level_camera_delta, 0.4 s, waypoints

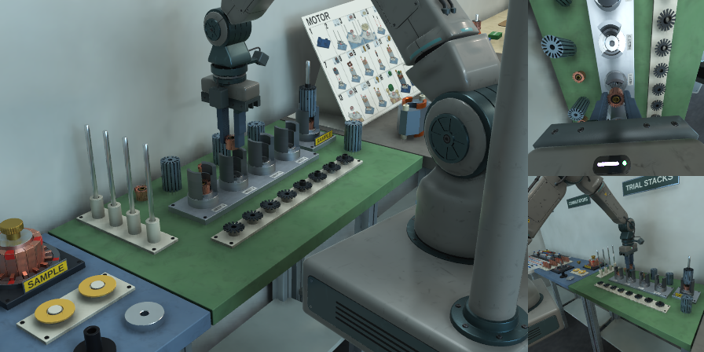R -70 513 1262, 0 100 0, 79 0 -61, 27. Camera 1407, -1 43 90, 100 1 0

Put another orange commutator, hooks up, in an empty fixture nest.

R500510500500501500473
